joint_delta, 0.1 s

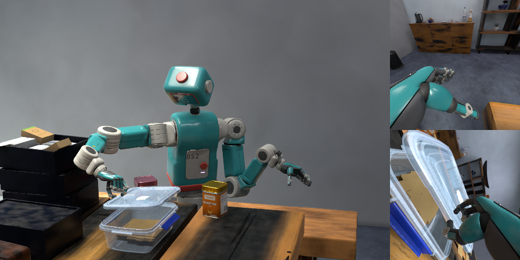R joints 121 65 -120 48 -21 66 80, 447 -351 126, 41 8 -91, 46 84 28, 7, tips 11 20 73, 11 43 72, 4 30 41, -7 28 37, -14 28 33. L joints 21 -5 26 140 -19 -86 68, 355 293 77, 77 -3 -63, -2 -100 1, 63, tips 10 8 81, 14 -69 82, 3 -70 83, -8 -70 80, -19 -69 68. Torso joints 157. Camera 2145 -579 706, -94 26 -22, 27 96 -2

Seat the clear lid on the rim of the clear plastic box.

R483498500467499519478493t501511495i502490494m500500500r500500500l500500500
